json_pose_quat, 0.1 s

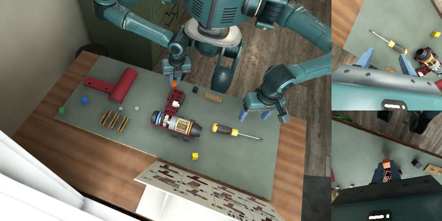R 354 -68 61, 0 0 -100, -51 86 0, 19. L 477 260 156, 0 0 -100, 44 -90 1, 72. Base. Camera 973 99 839, -51 -16 -85, -36 93 3
{"right": {"position": [0.354, -0.068, 0.061], "rotation": [0.001, -0.267, 0.964, -0.001], "gripper": 0.019}, "left": {"position": [0.477, 0.260, 0.156], "rotation": [0.002, 0.974, 0.227, 0.001], "gripper": 0.072}, "base": [0.000, 0.000, 0.000]}

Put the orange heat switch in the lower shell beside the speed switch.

{"right": {"position": [0.373, -0.061, 0.093], "rotation": [0.000, -0.228, 0.974, -0.001], "gripper": 0.014}, "base": [0.000, 0.000, 0.001]}
